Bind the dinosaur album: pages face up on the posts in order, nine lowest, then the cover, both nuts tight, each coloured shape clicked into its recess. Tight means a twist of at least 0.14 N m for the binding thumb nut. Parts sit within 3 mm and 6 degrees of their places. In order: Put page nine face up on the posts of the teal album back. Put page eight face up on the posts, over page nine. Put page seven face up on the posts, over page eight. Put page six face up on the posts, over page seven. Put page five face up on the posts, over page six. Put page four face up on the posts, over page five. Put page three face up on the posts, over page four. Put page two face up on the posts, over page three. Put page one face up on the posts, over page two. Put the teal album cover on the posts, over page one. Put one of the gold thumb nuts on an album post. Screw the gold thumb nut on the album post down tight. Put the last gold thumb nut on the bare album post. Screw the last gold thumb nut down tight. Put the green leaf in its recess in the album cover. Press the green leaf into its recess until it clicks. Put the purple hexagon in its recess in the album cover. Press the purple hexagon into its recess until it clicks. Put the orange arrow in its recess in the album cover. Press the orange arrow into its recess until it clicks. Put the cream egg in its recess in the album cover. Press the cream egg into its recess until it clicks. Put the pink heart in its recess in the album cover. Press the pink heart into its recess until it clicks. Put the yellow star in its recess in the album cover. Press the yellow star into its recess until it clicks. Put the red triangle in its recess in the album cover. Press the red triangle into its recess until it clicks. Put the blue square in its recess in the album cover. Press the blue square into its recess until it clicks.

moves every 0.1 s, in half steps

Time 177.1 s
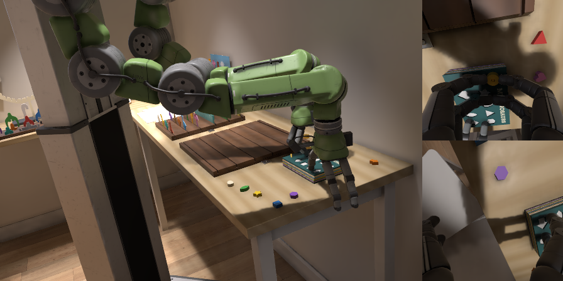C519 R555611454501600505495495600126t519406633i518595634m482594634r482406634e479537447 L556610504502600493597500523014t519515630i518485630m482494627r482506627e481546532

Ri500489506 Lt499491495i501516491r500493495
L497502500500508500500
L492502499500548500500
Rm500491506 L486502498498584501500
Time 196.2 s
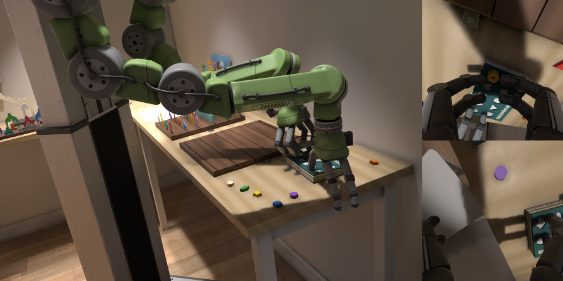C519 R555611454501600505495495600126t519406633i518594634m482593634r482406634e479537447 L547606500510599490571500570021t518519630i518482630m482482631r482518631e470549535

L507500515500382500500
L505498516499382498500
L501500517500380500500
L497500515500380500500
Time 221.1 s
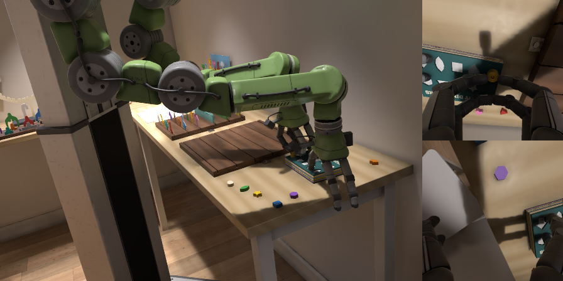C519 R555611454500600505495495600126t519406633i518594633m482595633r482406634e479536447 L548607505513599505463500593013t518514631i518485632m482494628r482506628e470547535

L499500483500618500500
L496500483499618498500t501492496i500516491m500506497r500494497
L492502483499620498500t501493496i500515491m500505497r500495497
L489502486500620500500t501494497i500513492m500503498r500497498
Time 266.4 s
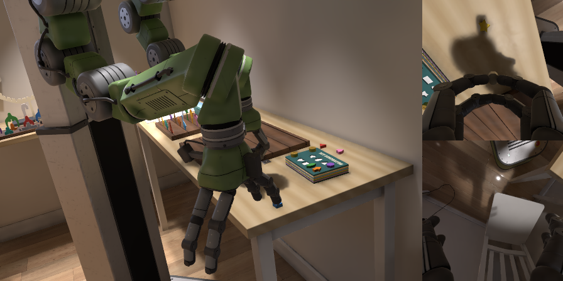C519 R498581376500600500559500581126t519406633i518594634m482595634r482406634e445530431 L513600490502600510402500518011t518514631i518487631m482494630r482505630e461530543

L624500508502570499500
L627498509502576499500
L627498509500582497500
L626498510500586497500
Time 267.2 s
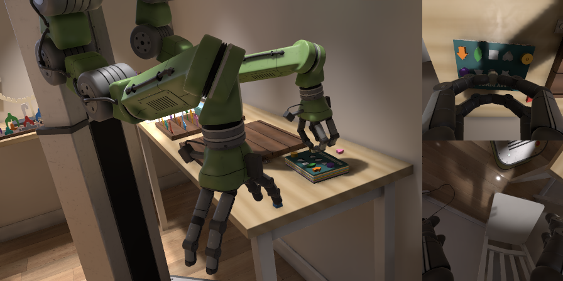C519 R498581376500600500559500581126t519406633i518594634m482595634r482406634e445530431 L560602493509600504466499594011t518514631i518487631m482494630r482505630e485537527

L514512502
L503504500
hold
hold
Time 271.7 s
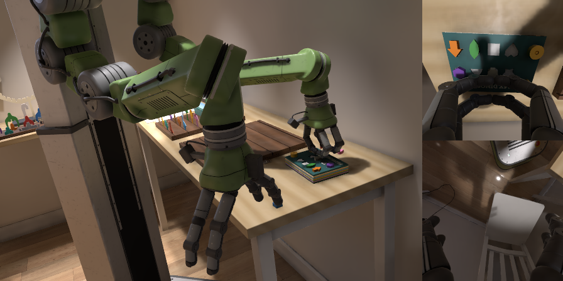C519 R498581376499600500559500581126t519406633i518594634m482595634r482406634e445529431 L563606494509600503467500595004t519511629i518492628m482491628r482509628e488538526

L526458536500476497500t500510503
L552474566502458499500
L571488582500448500500r500503501
L573500582500446500500
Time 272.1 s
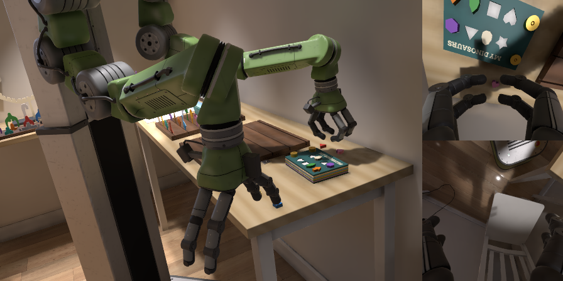C519 R498581376500600500559500581126t519406633i518594634m482595634r482406634e445529431 L574601508508600506440500580020t519519631i518483630m482482630r482518630e494535527

L559518568500456500500
L537532547502470499500
L517538525502484499500
L503534507
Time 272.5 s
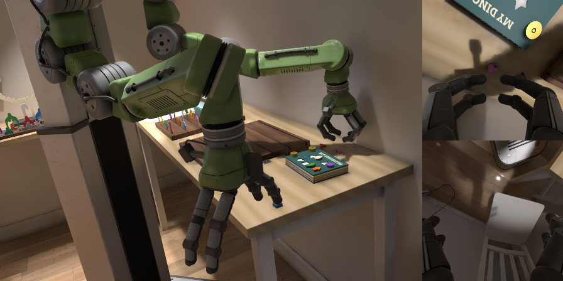C519 R498581376500600500559500581126t519406633i518594634m482595634r482406634e445529431 L581608516506600508426499567020t519519631i518482630m482482630r482518631e503534529

L497522500
L497508500
hold
hold
hold
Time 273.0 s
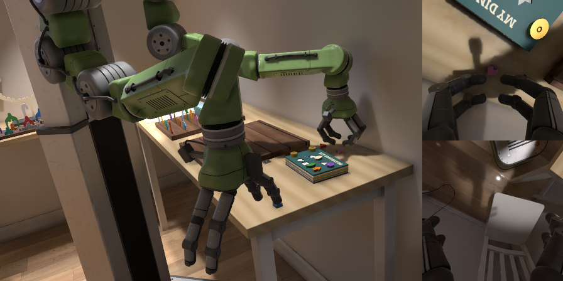C519 R498581376500600500559500581126t519406633i518594634m482595634r482406634e445529431 L581610516506599508426499567020t519519631i518482630m482482630r482518631e503535529

L499510498499504498500
L499518498499508498500
L497520500500508500500
L500516500
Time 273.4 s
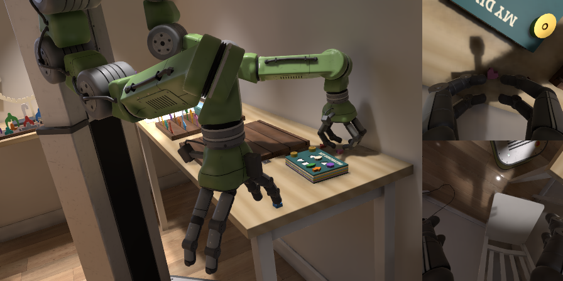C519 R498581376500600500559500581126t519406633i518594634m482595634r482406634e445529431 L581613516507599507429500570020t519519631i518482630m482482630r482518631e503536528

L498512501
hold
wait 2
Lt500493499i500505500m500505500r500495500
L498500501
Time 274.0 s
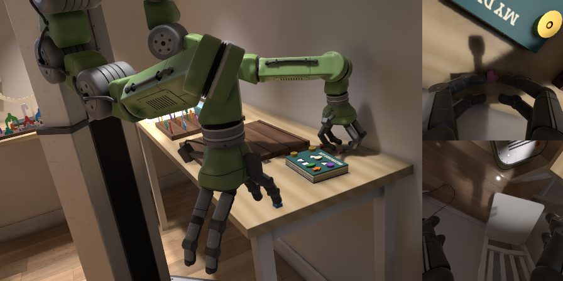C519 R498581376500600500559500581126t519406633i518594634m482595634r482406634e445529431 L581615516507599507429500570019t519518631i518483630m482482630r482517631e503536528

Lt500494500r500495500
Lt500501500i500500501m500505500r500495500
Lm500505500r500495500
Li500500499m500505500r500495500
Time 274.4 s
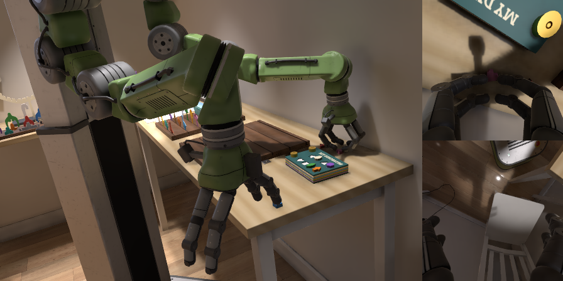C519 R498581376500600500559500581126t519406633i518594634m482595634r482406634e445529431 L581614516507599507429500570014t519515631i518485631m482489631r482511631e503536528

Lm500505500r500495500
Lm500505500r500495500
Lt500499500i500501500m500501500r500499500
Lt500496498i500505498m500504497r500496497
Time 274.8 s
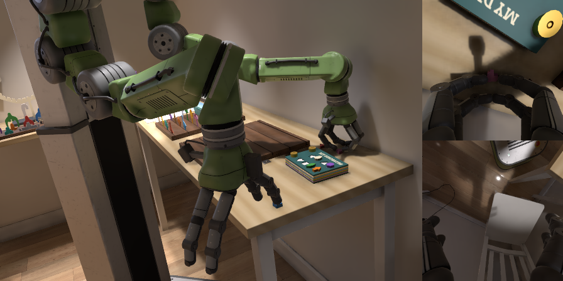C519 R498581376500600500559500581126t519406633i518594634m482595634r482406634e445529431 L581615516507599507429500570015t519515630i518485630m482493631r482507631e503536528

Li500506498
L500498500t500496499i500507498m500505497r500495497
L500496500t500495498i500507497r500495497
L497494500i500508496m500506497r500494497
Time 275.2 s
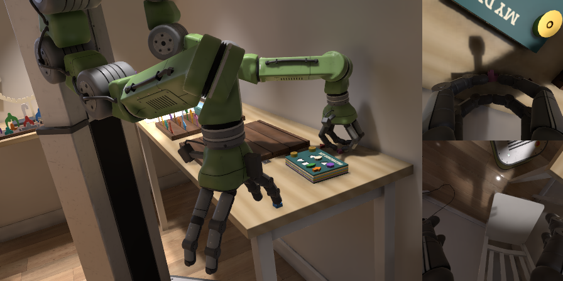C519 R498581376500600500559500581126t519406633i518594634m482595634r482406634e445529431 L581614516507599507429500570013t519515631i518485631m482494629r482506630e503536528

L497490500t500493497i500509496m500507497r500493497
L498470501t499493496i500510495m500508496r500492496
L497450500499504498500
L485440494500526500500t500492496i500512494m500509495r500491495
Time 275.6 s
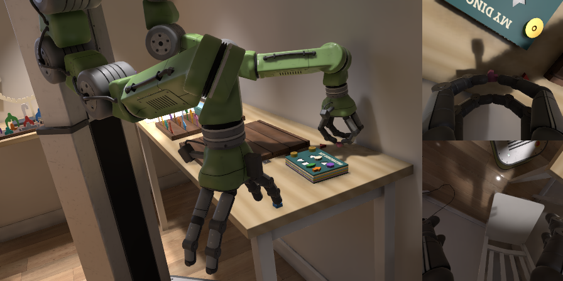C519 R498581376500600500559500581126t519406633i518594634m482595634r482406634e445529431 L581607516508599507431501573013t518514631i518485631m482494630r482506630e502535529

L473442486500554500500t500491495i500513493m500510494r500490494
L463464479500578500500
L454488475501592502500t500490494i500515492m500511493r500489493
L452500472501598502500
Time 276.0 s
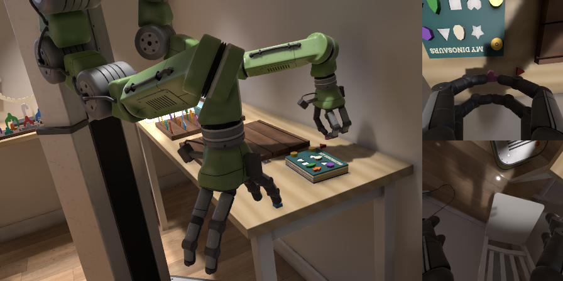C519 R498581376500600500559500581126t519406633i518594634m482595634r482406634e445529431 L573601511510599502484500599013t518514631i518485631m482494630r482506630e493536530

L453500473500600500500
L455500472500600500500
L455500472500600500500
L453500473501600502500
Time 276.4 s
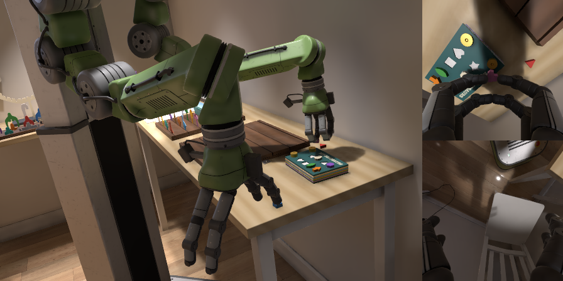C519 R498581376500600500559500581126t519406633i518594634m482595634r482406634e445529431 L563601504509599495555500584013t519514631i518485631m482494630r482506630e485539531

L453500473501600502500
L455500472500600500500
L455500472500600500500
L456500474501600502500
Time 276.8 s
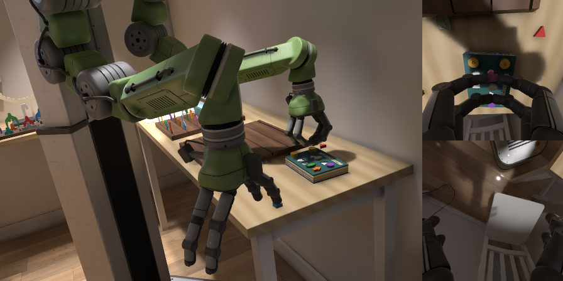C519 R498581376500600500559500581126t519406633i518594634m482595634r482406634e445529431 L553601498503600491597499524013t519514631i518485631m482494630r482506630e480541532

L456500474501600502500
L459500474498598501500
L460502476498590501500
L471510482500564500500
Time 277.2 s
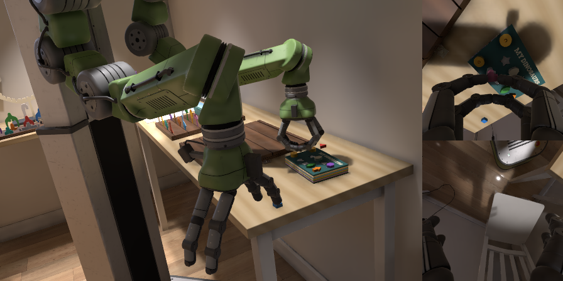C519 R498581376500600500559500581126t519406633i518594634m482595634r482406634e445529431 L545601492496600491590499457013t519514631i518485631m482494630r482506630e478542531

L483518491500538500500
L492514496
L497506500498504501500
hold
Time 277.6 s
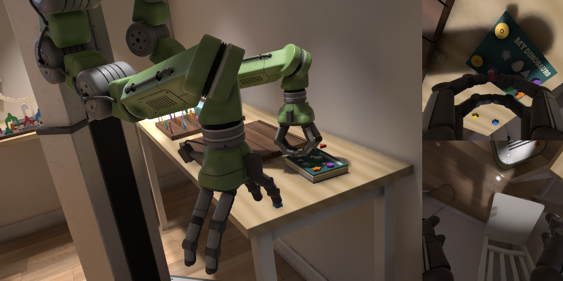C519 R498581376500600500559500581126t519406633i518594634m482595634r482406634e445529431 L543604491495599491585500447013t519514631i518485631m482494630r482506630e477543531

hold
hold
L501510502502490499500
L502520503502482499500
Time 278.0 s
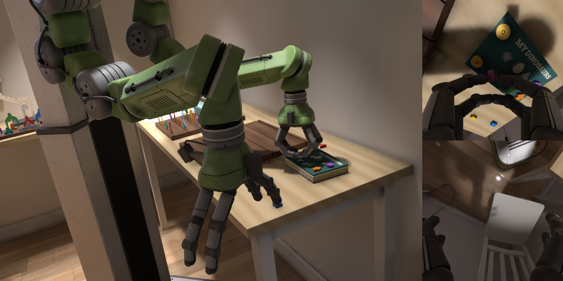C519 R498581376500600500559500581126t519406633i518594634m482595634r482406634e445529431 L544605491495600492586500450013t519514631i518485631m482494630r482506630e478544531

L502520503500486500500
L501516502
L498510501499498498500
hold
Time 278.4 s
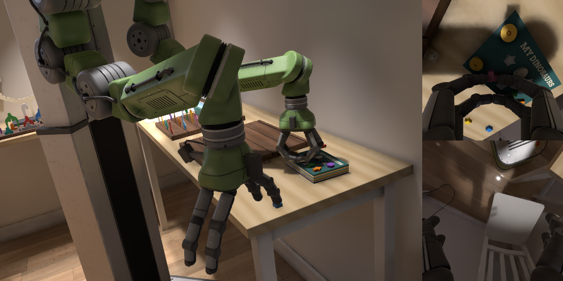C519 R498581376500600500559500581126t519406633i518594634m482595634r482406634e445529431 L544608491496600491590499456013t519514631i518485631m482494630r482506630e478544531

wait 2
L498500501t500495497i500508496m500506497r500494497
Lt500501500i500501500m500501500r500499500
L498498501i500499500m500499500r500501500
L498496501t500502500i500498500m500498500r500502500
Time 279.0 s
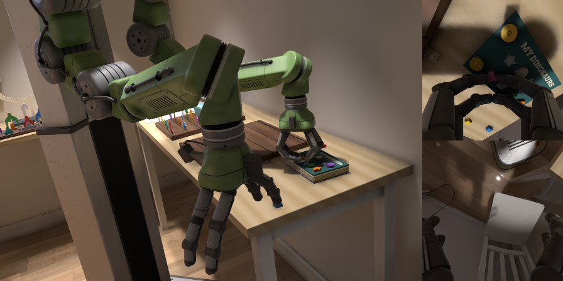C519 R498581376500600500559500581126t519406633i518594634m482595634r482406634e445529431 L544608491496600491590499456014t519515631i518485631m482493630r482507631e477544531

L498492501t500503500i500497500m500498499r500502499
L498488501t500505500i500494500m500490500r500510500
L496488501497500502500t500502499i500497499
L494490502494500505500i500499500
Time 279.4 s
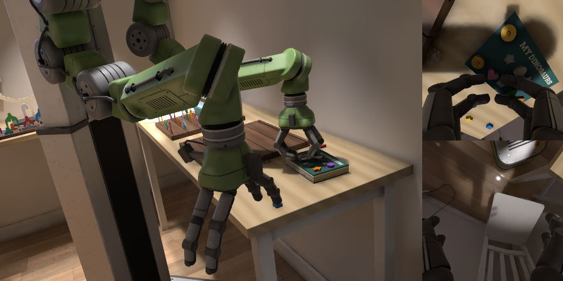C519 R498581376500600500559500581126t519406633i518594634m482595634r482406634e445529431 L544607491496599491590499455021t519518631i518481631m482488630r482511630e477544531

Li500502499
Li500502500
Lr500501500
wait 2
L500502500502500499500t500495500i500505500m500505500r500495500
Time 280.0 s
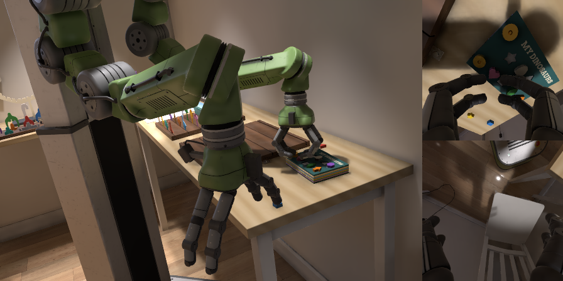C519 R498581376500600500559500581126t519406633i518594634m482595634r482406634e445529431 L543606491494599488590500456020t519518630i518482631m482483630r482517631e477544532

L501506502505500496500
L500506503t500495500i500505500r500495500
L498504501t500497500i500505500m500505500r500495500
L498504501t500497500i500505500m500505500r500495500
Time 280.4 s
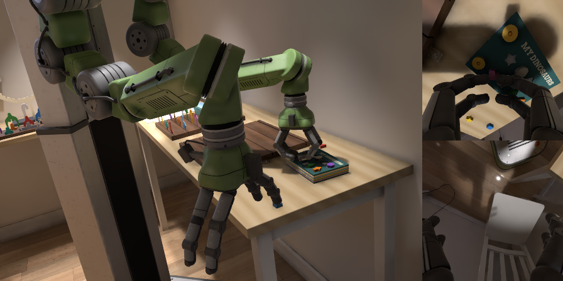C519 R498581376500600500559500581126t519406633i518594634m482595634r482406634e445529431 L544607492495599490590500456009t519513630i518488631m482488630r482512631e477544531

L500504500t500497500i500505500m500505500r500495500
L498512501t500496500i500505500m500505500r500495500
L496520501t500496500i500505500m500505500r500495500
L491528502t500497501
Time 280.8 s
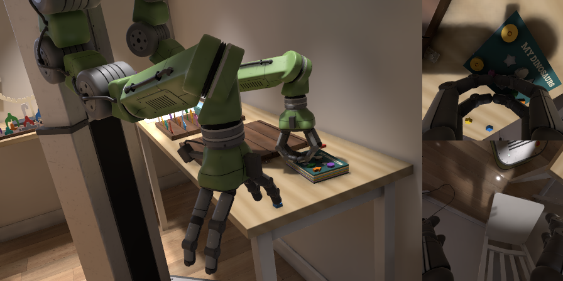C519 R498581376500600500559500581126t519406633i518594634m482595634r482406634e445529431 L544608491496599491590499456000t519508629i518494629m482493631r482507631e477545531

L490536503t500498499i500504498m500506496r500494496
L490536503t500490494i500516490m500518486r500482486
Lt500484489i500525481m500527475r500472475
Lt500482489i500527481m500529473r500471473
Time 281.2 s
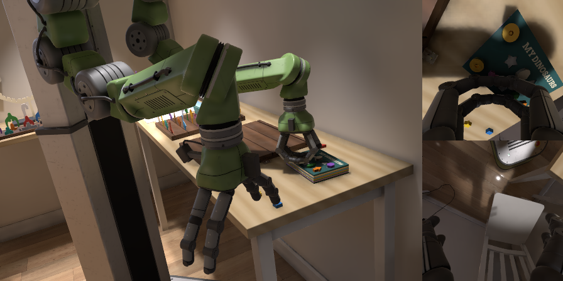C519 R497581376500600500559500581126t519406633i518594634m482595634r482406634e445529431 L544610492498600491590498456000t519506625i518495625m482495629r482505629e477545531

Lt500483490
L493526503t500484491i500527482m500528475r500472475
L494510502t500490495i500519489m500520483r500479483
L497492502t500501502i500503500m500504496r500496496
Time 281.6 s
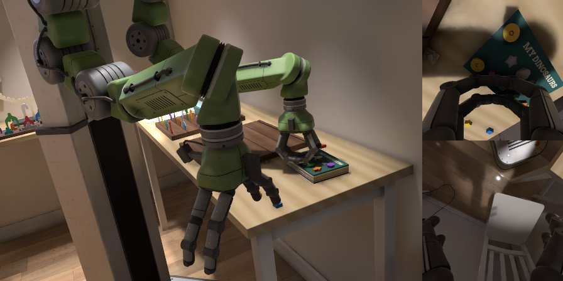C519 R497581376500600500559500581126t519406633i518594634m482595634r482406634e445529431 L544609492497600492590499455000t519507627i518496627m482495629r482505629e477545531

L496470498t500509504i500489504m500490501r500510501
L488450492497504500500t500510503i500487503m500489501r500512501
L455458467498514501500i500489503m500490502r500510502
L421478440498522501500
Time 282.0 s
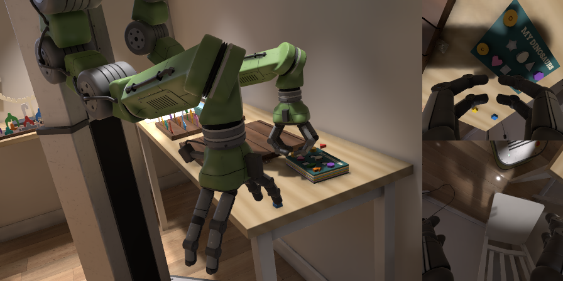C519 R498581376500600500559500581126t519406633i518594634m482595634r482406634e445529431 L538602486495599491586500450015t519516630i518485630m482485630r482515630e475543532

L406492424500528500500
L404498421500530500500
L404500421498530501500
L408502423498528501500
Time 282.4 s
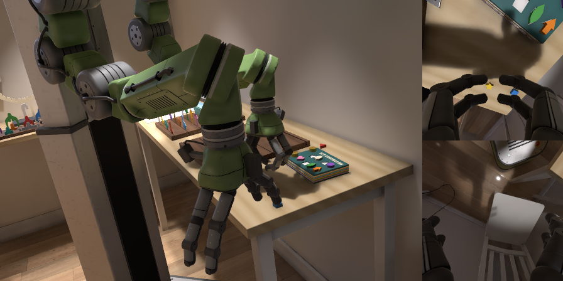C519 R498581376500600500559500581126t519406633i518594634m482595634r482406634e445529431 L517601469494600493574499432017t519517630i518484630m482484630r482516631e470542532

L422516437498522501500
L440532453498518501500
L469540474
L489538493
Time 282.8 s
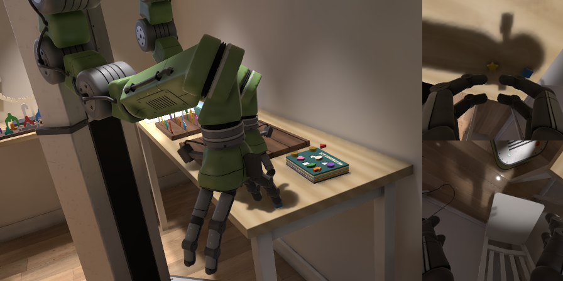C519 R498581376500600500559500581126t519406633i518594634m482595634r482406634e445529431 L507608461493600493566500425017t519517630i518484630m482484630r482516631e470544530

L498524501498500501500
L500510503
hold
hold
hold
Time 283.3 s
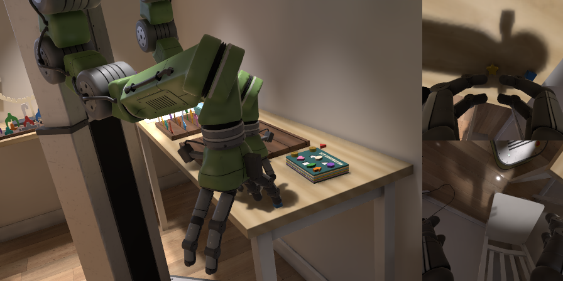C519 R498581376500600500559500581126t519406633i518594634m482595634r482406634e445529431 L507610461493599493566500425017t519517630i518484630m482484630r482516631e470545530

L500510503
L498518504500502500500
L498520504
L498518501500500500500
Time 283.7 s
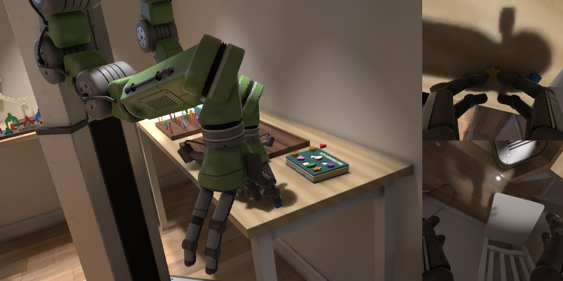C519 R498581376500600500559500581126t519406633i518594634m482595634r482406634e445529431 L507614461492599493565500424017t519517630i518484630m482484630r482516631e470546530

hold
L498504501
hold
hold
Lt500496500i500503500m500503500r500497500
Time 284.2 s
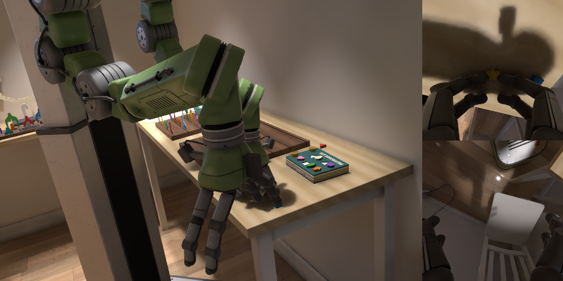C519 R498581376500600500559500581126t519406633i518594634m482595634r482406634e445529431 L507615461493599493566500425017t519517630i518484630m482484630r482516631e470546530

L500500503t500494500i500505500m500505500r500495500
Lr500495500
L498500501t500496500i500505500m500505500r500495500
Lt500502500i500500499m500505500r500495500
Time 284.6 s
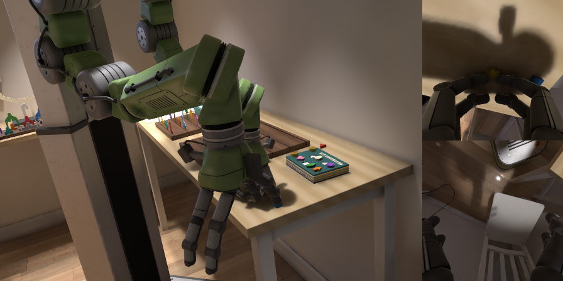C519 R498581376500600500559500581126t519406633i518594634m482595634r482406634e445529431 L507615461493599493566500425009t519512630i518487631m482489630r482511631e470546530

Li500500499m500505500r500495500
Lm500505500r500495500
Lt500499500i500501500m500501500r500499499
Lt500495499i500506498m500504497r500495497
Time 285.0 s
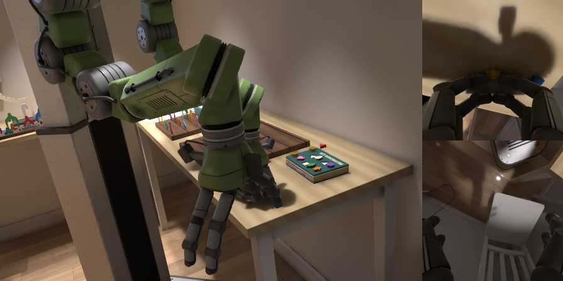C519 R498581376500600500559500581126t519406633i518594634m482595634r482406634e445529431 L507615461493599493566500425010t519514630i518487630m482493631r482507631e470546530

Lt500497501i500501501m500503500r500497500
L498496501t500499500i500501500m500503499r500497499
Lt500497498i500505497m500505497r500495497
L500498503
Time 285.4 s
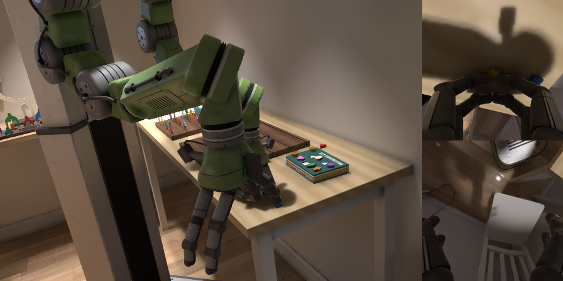C519 R498581376500600500559500581126t519406633i518594634m482595634r482406634e445529431 L507614461493599493566500425008t519512631i518488631m482494631r482506631e470546530

L500494503t500495498i500507497m500507496r500493496
L498488501i500508496m500508496r500492496
L498472501t500494497
L502454503500498500500t500494496i500510495m500509495r500491495
